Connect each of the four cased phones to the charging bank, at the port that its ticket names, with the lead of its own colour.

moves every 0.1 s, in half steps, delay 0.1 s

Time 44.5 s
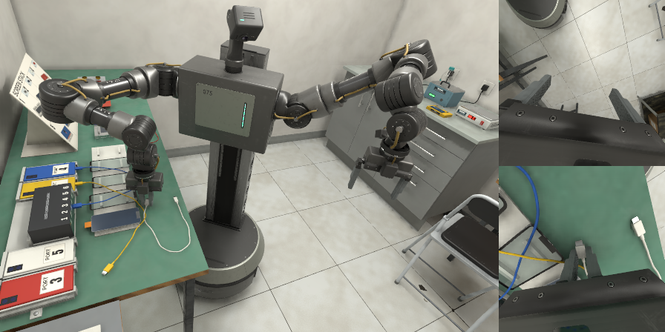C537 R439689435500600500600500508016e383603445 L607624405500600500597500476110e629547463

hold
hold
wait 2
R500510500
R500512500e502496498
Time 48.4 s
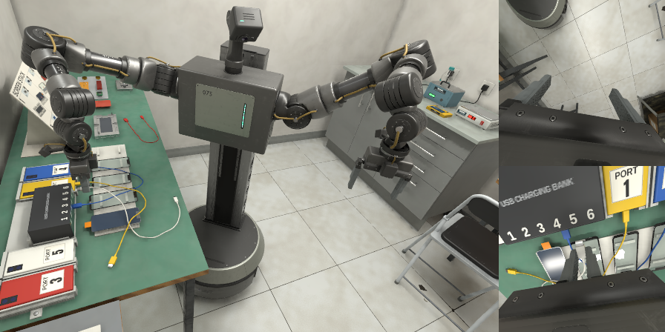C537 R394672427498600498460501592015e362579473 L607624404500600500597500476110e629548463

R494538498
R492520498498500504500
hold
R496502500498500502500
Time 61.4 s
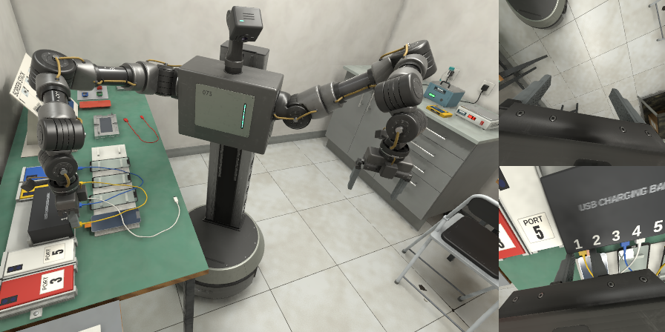C537 R398673399498600500460500592030e377585453 L607624404500600500597500476110e629548463

R555456541500536500500e508452516
R571480552500548500500e510462510
R575492552500552500500e512474502
R579496554500554498500
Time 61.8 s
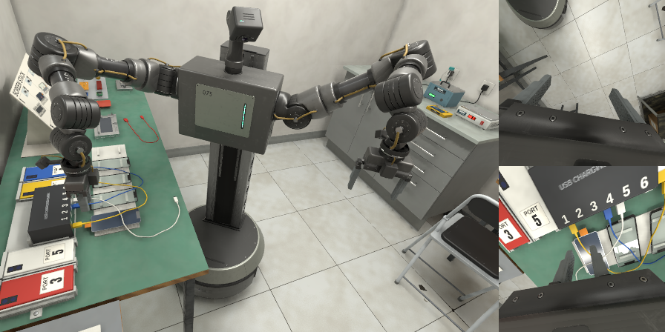C537 R408663405498600499480500598030e379575456 L607624404500600500597500476110e629548463

R579498556502554498500
R577500554502552498500e520492489
R577502554502552500500e530478487
R577504556500554500500e534480485
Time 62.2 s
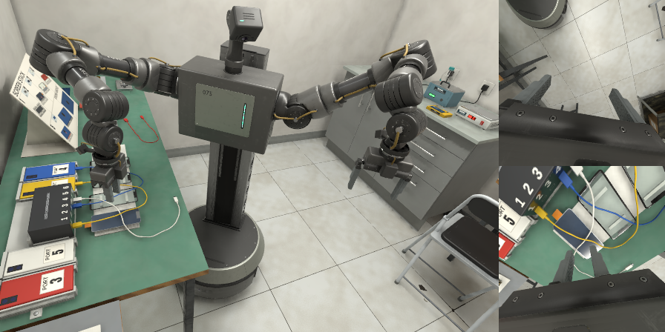C537 R423662416498600500517500599030e381573455 L607624404500600500597500476110e629548463

R577508556500554498500e535492481
R575512554500554498500
R573518552502552498500
R573526552502552498500
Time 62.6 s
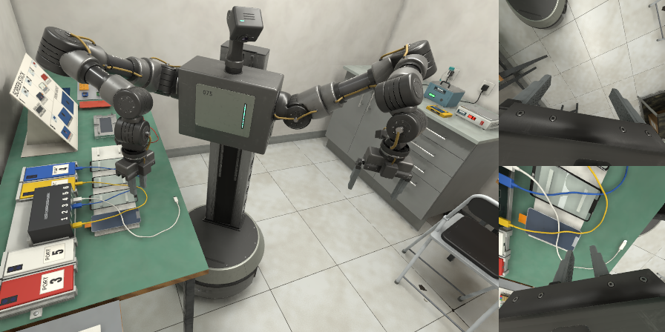C537 R438664427498600500551501586030e388570451 L607624404500600500597500476110e629548463

R573536552502550500500
R567544550500548500500
R561548546500542498500
R547544535500534498500
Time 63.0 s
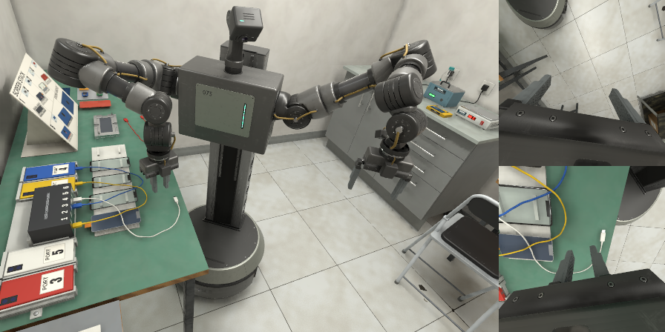C537 R453671437498600501577501563030e399574443 L607624404500600500597500476110e629548463

R535536525500524498500
R522526515500516500500e530518483
R514518510500510500500e520508491
hold
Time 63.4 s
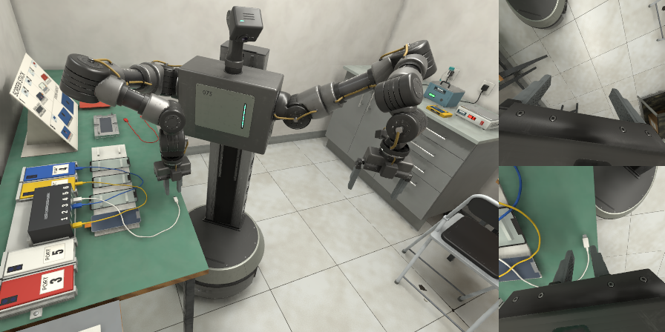C537 R460678442499600501588500548030e407580437 L607624404500600500597500476110e629548463

hold
hold
hold
R500502500
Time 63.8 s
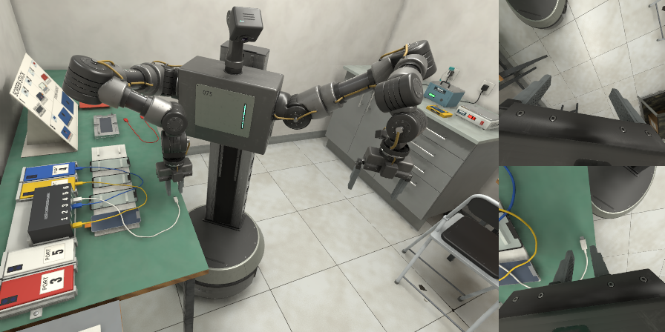C537 R461679443499600501589500546030e408581437 L607624404500600500597500476110e629548463

R504510498
R506522496
R506532496
R506538498
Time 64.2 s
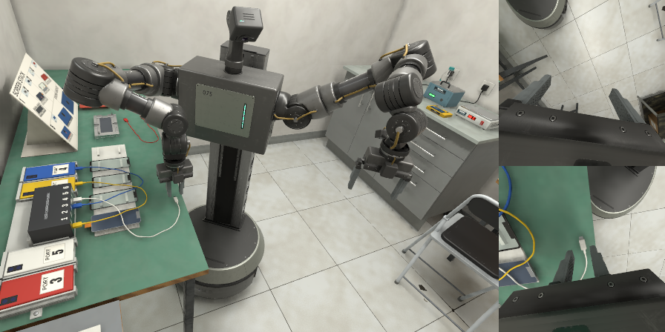C537 R462681442499600501589500546030e409583436 L607624404500600500597500476110e629548463

R504536498
R500528500
R498518500
R500510502500500500470
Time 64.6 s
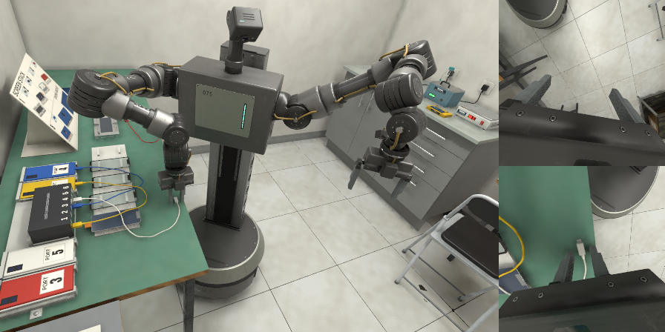C537 R462688442499600501589500546030e411589434 L607624404500600500597500476110e629548463

hold
R500504500
hold
hold
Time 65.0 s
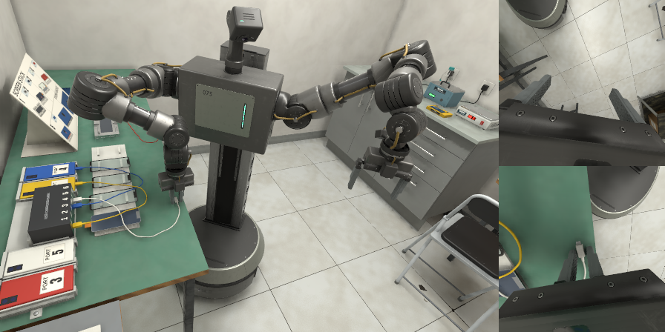C537 R463689442499600501589500546012e411590433 L607624404500600500597500476110e629548463

hold
R498500500
R498486498
R498466498
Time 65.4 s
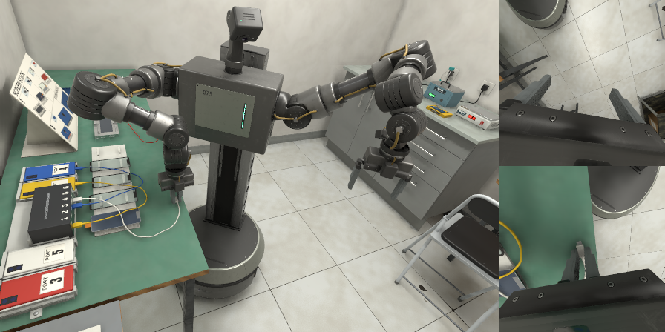C537 R462689442499600501589500546011e411590433 L607624404500600500597500476110e629548463

R498438498
R496416498500498500500e485424528
R488402488500492500500e475414537
R477406473500482500500e463422543
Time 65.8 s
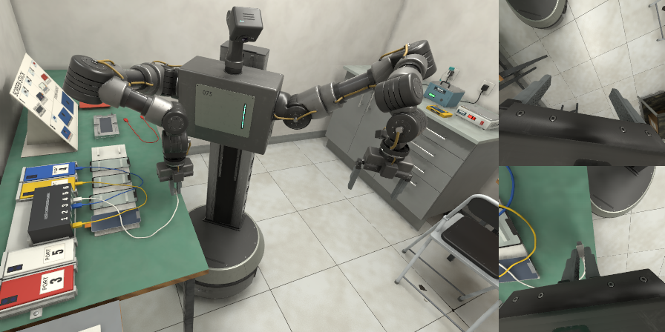C537 R462676441499600501588500547011e409580437 L607624404500600500597500476110e629548463

R461430455502468500500
R450460439502456500500
R446484431500448500500
R446494429498446500500
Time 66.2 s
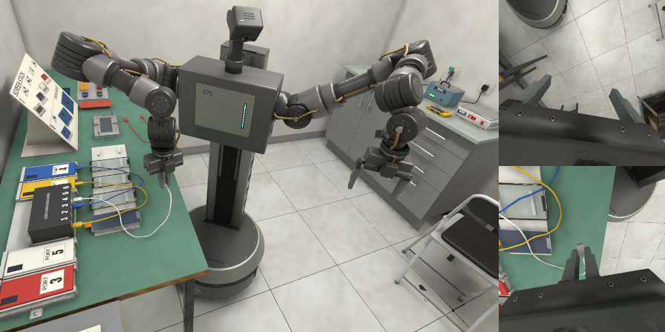C537 R454663432499600502575499566011e401570444 L607624404500600500597500476110e629548463

R444498430498446502500
R444500432498446502500e482500510
R444502432500446500500e488498508
R444500430500446500500
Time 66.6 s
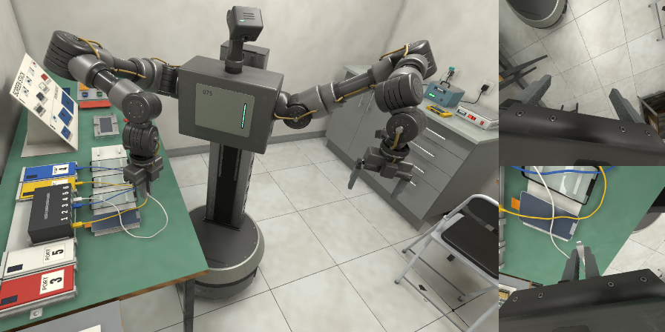C537 R443663418499600501545500589011e395570447 L607624404500600500597500476110e629548463

R444500430498446500500
R444498430498446500500
R444498430498446500500
R444500430498446502500
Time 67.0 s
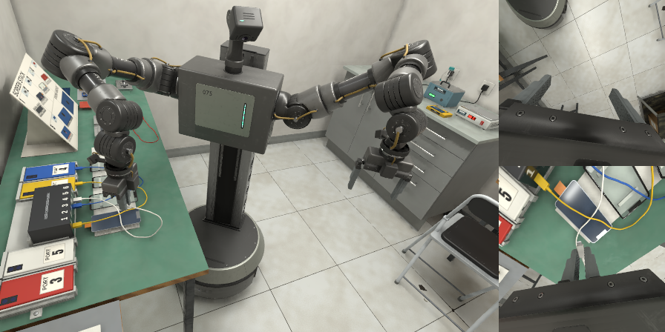C537 R431663404499600501509499600011e394571447 L607624404500600500597500476110e629548463

R444502428498446502500
R444506428498448502500
R448526437500454500500e515532478
R455552449500460500500e507556474
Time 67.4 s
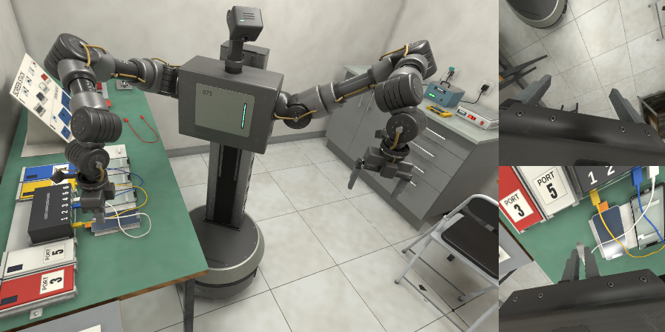C537 R420664390499600500474500596011e396572445 L607624404500600500597500476110e629548463

R471582469498474500500e495574474
R484596488
R486584494
R478556493
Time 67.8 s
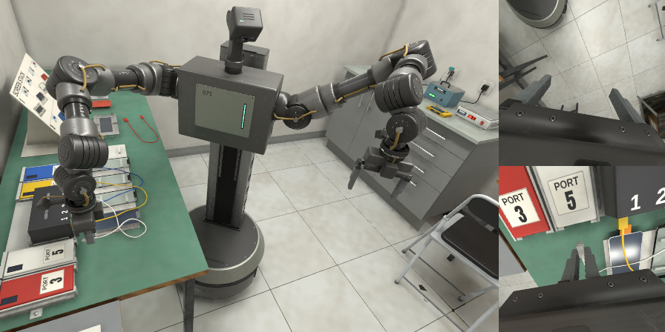C537 R414679385499600500459500591011e396584440 L607624404500600500597500476110e629548463

R478526491e492530496
R480508495e492522498
R488500498
hold
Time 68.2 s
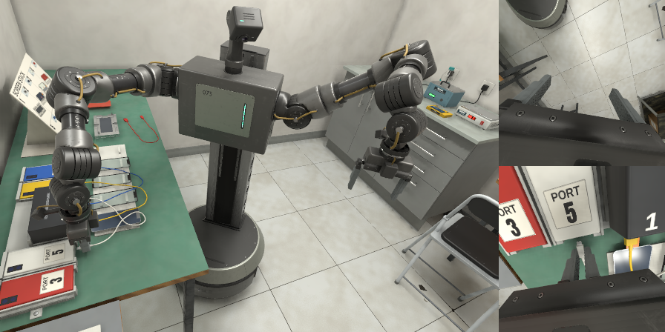C537 R410685383499600499459500591011e395591439 L607624404500600500597500476110e629548463

hold
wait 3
R502502498
R504506498
R500506496
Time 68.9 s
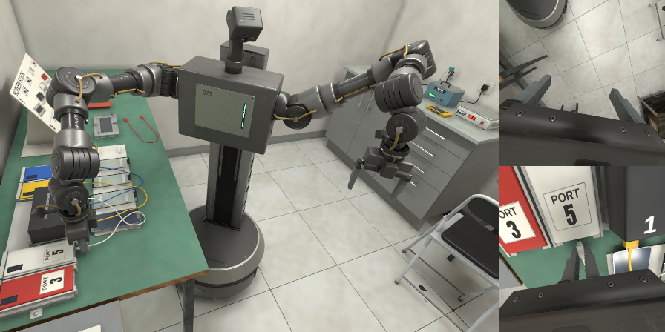C537 R410685383499600499460501591011e394592439 L607624404500600500597500476110e629548463

R494504496
R490500496
R490500496
R490500496
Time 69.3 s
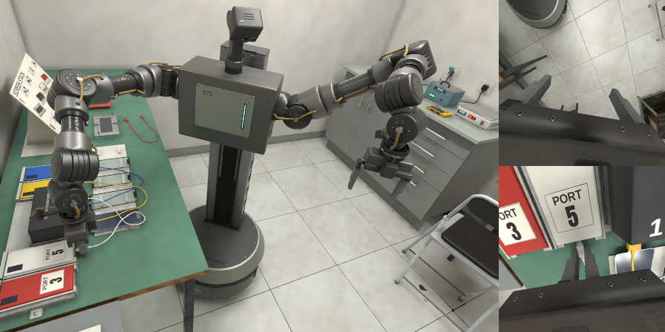C537 R409686382499600499460500591011e395592439 L607624404500600500597500476110e629548463

R488500496
R484500494
R482500492
R480502491
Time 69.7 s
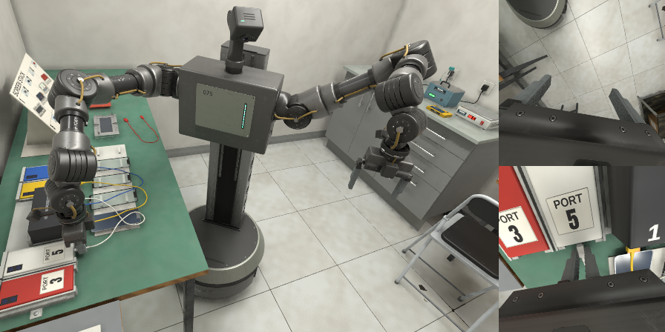C537 R408685382500600500459500591011e395593439 L608624405500600500597500476110e629548463

R478502489
R480502491
R476502489
R496504498500500500500
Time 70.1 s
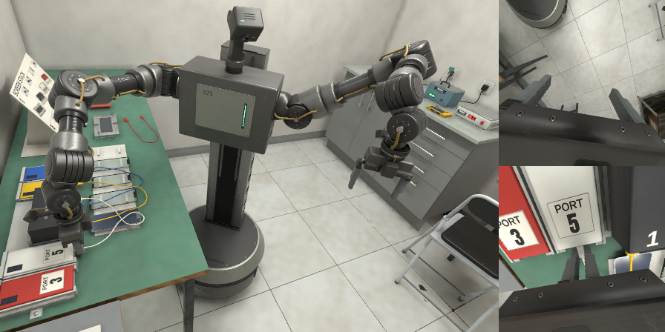C537 R407685382501600500459500591011e395593439 L608624405500600500597500476110e629548463

R496502498498500502500
hold
hold
R494502498500502502500
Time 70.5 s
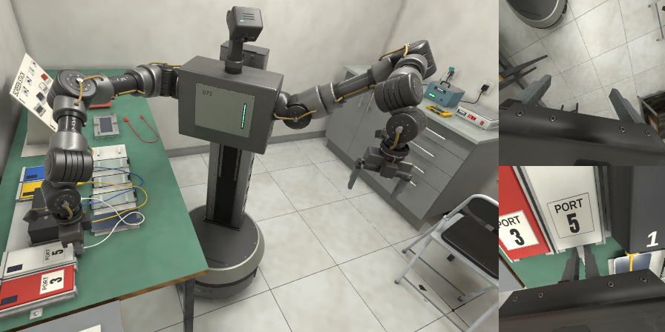C537 R407685382501600500459500591011e395593439 L607624404500600500597500476110e629548463

hold
R498502500500500500500
hold
hold
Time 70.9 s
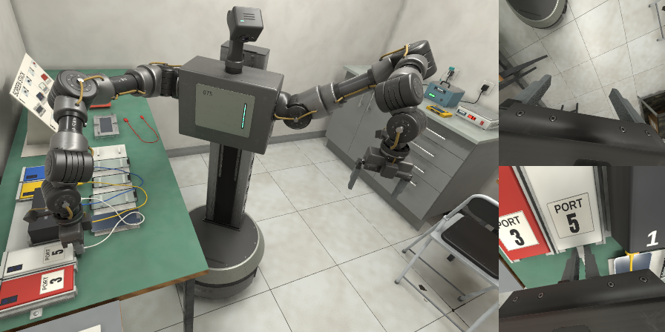C537 R407685382500600500459500591011e395593439 L607624404500600500597500476110e629548463

hold
hold
R500500500
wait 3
R500500500500500500514
R500500500500500500506
hold
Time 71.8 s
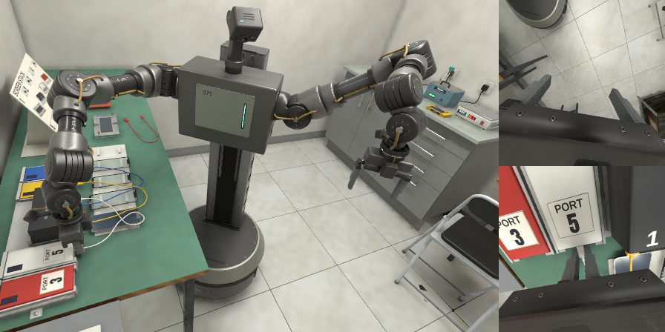C537 R407685382500600500459500591011e395593439 L607624404500600500597500476110e629548463

hold
R500496500
R498482498498500504500
R498462498498500504513
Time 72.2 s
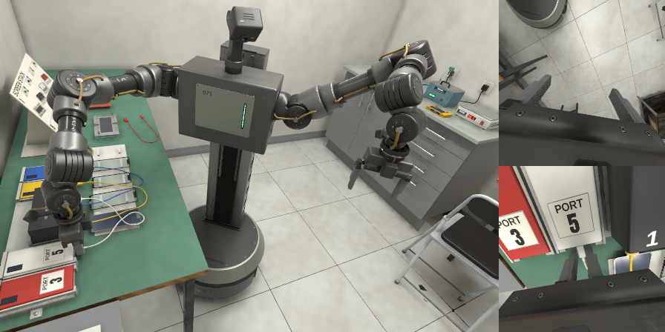C537 R407685382500600500459500591017e395593439 L607624404500600500597500476110e629548463

R500434498
R504416506
R511408520
R517418544
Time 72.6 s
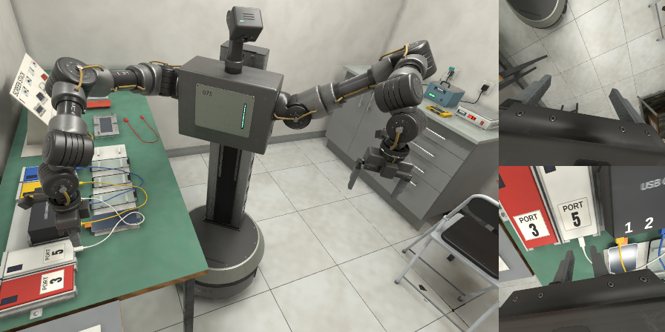C537 R407671382499600499459500591030e395585441 L607624404500600500597500476110e629548463

R522442577
R523468601e439462554
R525484609e439472554
R523490599e457470547
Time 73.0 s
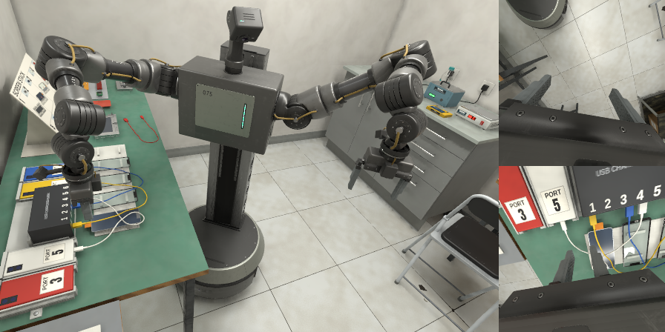C537 R412661398498600499459501591030e387575449 L607624404500600500597500476110e629548463

R520494577e475470535
R515494556e485478526
R511498538
R505500524
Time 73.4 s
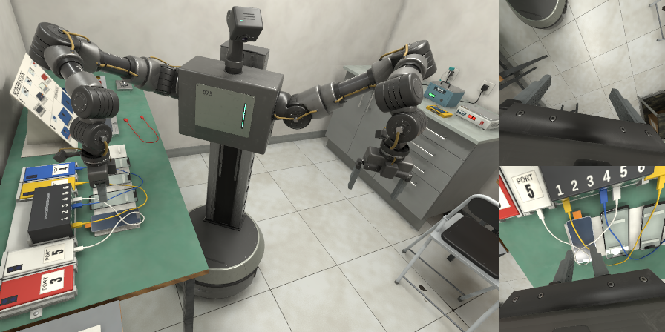C537 R416659412498600499459501591030e380570457 L607624404500600500597500476110e629548463

hold
R500500504
hold
R502500500
hold
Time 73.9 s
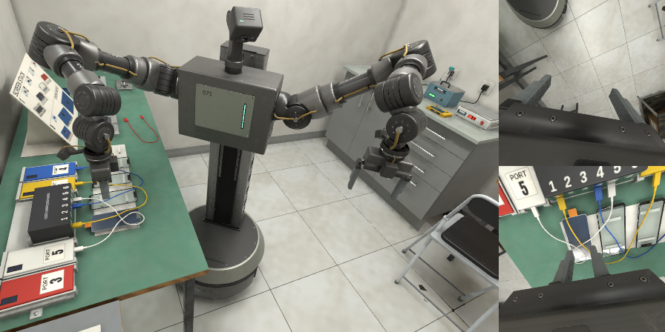C537 R416659414499600499459500591030e379570459 L607624404500600500597500476110e629548463

B496500495
B485500485
B472501472
R498496510 L498494508 B460501460
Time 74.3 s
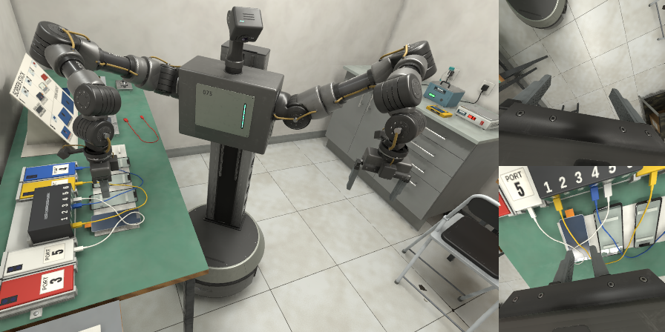C537 R415660417499600500461500592030e379570464 L606624404500600501597500474110e628548463

R498494510498502500500 B450502451
R498496506 B443503443
R500498504 L500500502 B441503440
B440503441
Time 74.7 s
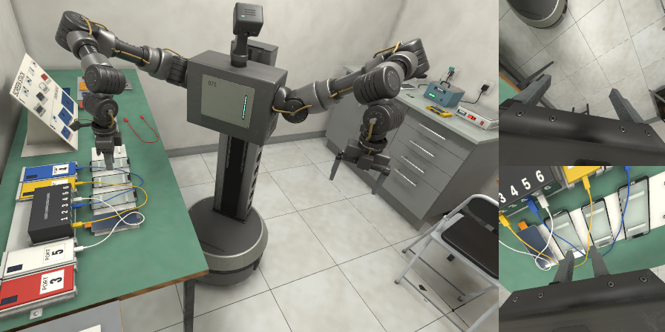C537 R406659453499600499476500597030e377570503 L593624411500600500592500460110e624548465

B442503443
B446503447
B455502456
B466501467
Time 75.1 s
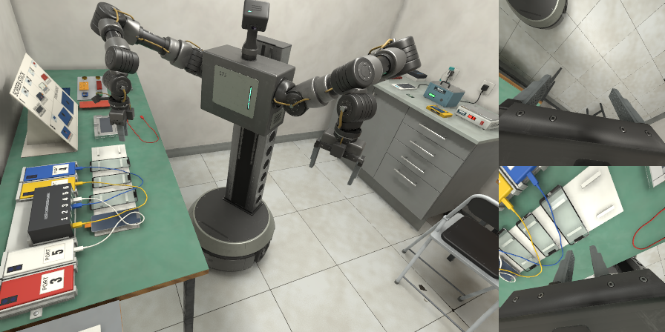C537 R404659496498600499493501600030e384570550 L580624422500600500583500445110e620548469

R500502494 L502504494 B479501479
hold
R498502492 L500504496
R498502494
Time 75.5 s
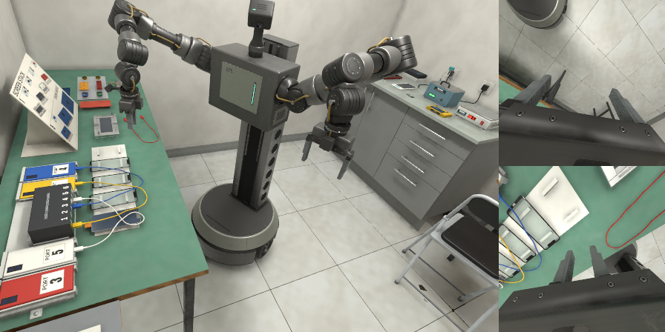C537 R405659513498600499500501600030e389570568 L576624427500600500579500439110e619548471

hold
hold
hold
hold
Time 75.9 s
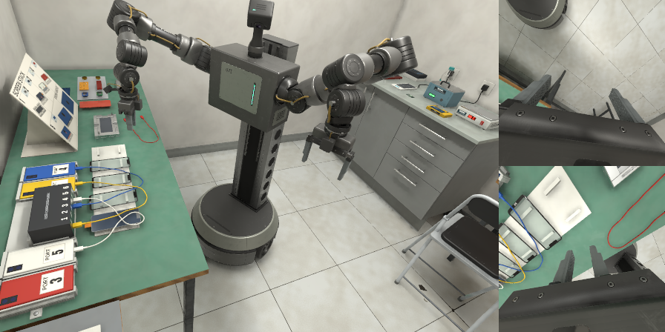C537 R405659512498600500500500600030e389570567 L576624426500600500579500439110e619548471

L500500498
hold
hold
hold
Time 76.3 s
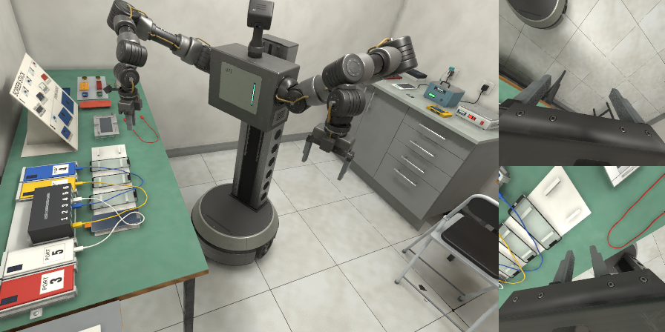C537 R405659512498600500500500600030e389570567 L576624426500600500579500439110e619548471

R506504508500492500503
R512510518500484500500
R519516533500472500495
R527522545500462500500
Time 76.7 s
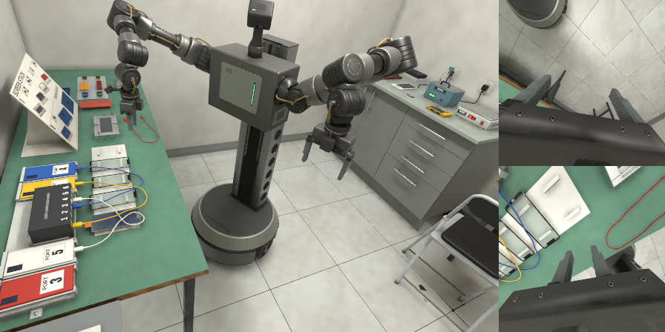C537 R406660513498600500495500600033e388570568 L576624426500600500579500439110e619548471

R535528555500452500500
R540532557500448500500
R539538555500450500500
R533544549500456500500e490518506
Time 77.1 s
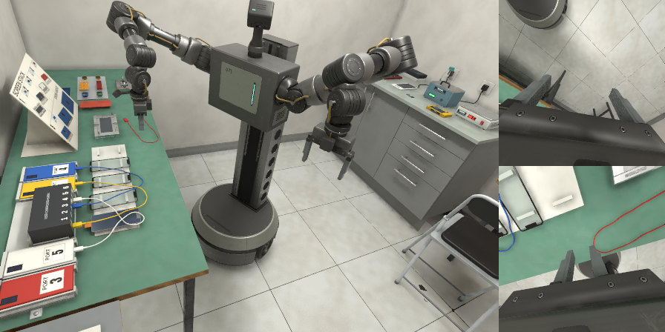C537 R412665523498600499465500594028e385572573 L576624426500600500579500439110e619548471

R523542537500466498500
R515536526500476498500
R510526516500486500500
R508516510502492500500
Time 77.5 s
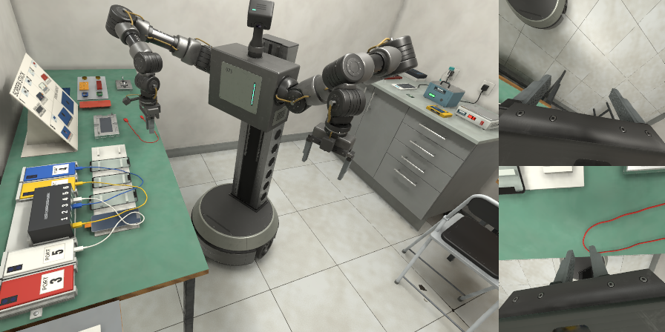C537 R418674531499600498443501582028e383576573 L576624426500600500579500439110e619548471

R504508504
R502502502500498500500
hold
hold
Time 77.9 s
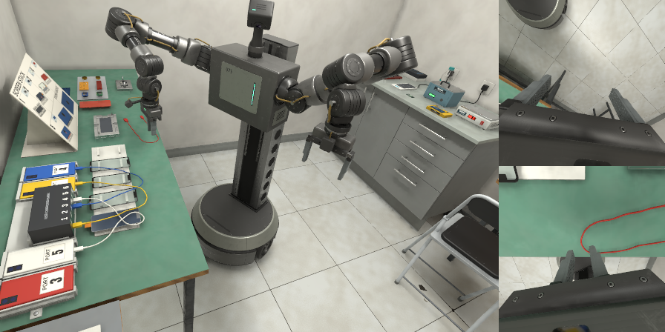C537 R419676532499600499440500580028e383578573 L576624426500600500579500439110e619548471

hold
R500514500500500500494
R502528498500502500500
R504544500
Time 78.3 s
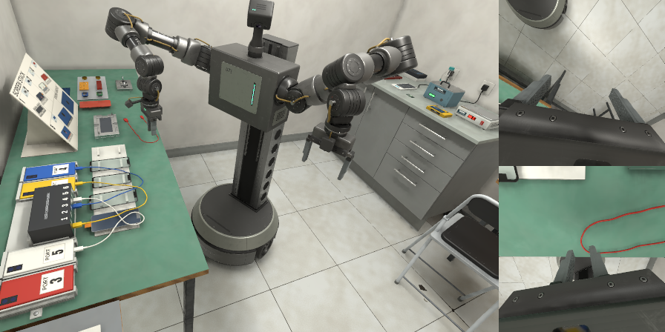C537 R419677532499600499439500580028e383578572 L576624426500600500579500439110e619548471

R504552500500502498500
R502550500
R502538500
R502524500500500500500
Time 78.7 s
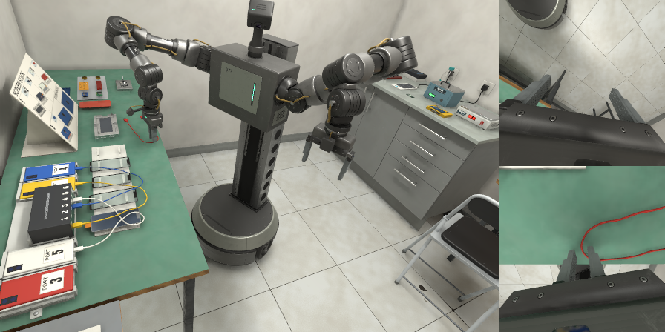C537 R419686532500600499440501580022e381586569 L576624426500600500579500439110e619548471

R502514500500500500478
hold
hold
R500504500500500500509
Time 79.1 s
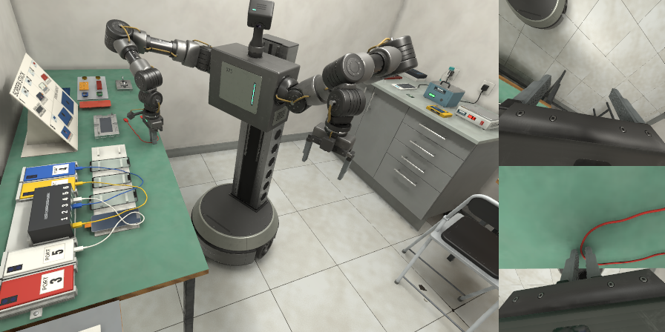C537 R420689532499600499440500580006e381588568 L576624426500600500579500439110e619548471

hold
hold
hold
hold
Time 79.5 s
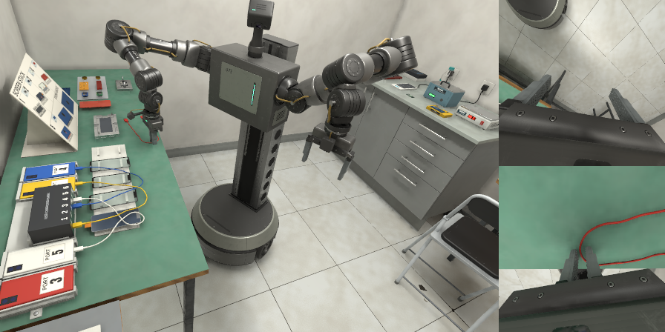C537 R420689532499600500440500580016e381589568 L576624426500600500579500439110e619548471

R498498502
R498498502500500500497
hold
R500500500500500500497
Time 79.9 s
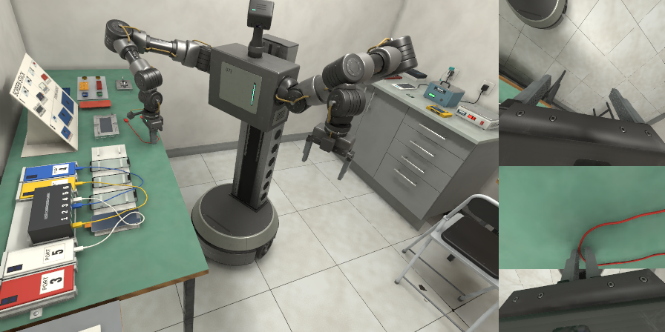C537 R419689532499600499440500580012e381588568 L576624426500600500579500439110e619548471

hold
R500500500500500500497
hold
R500500500500500500497
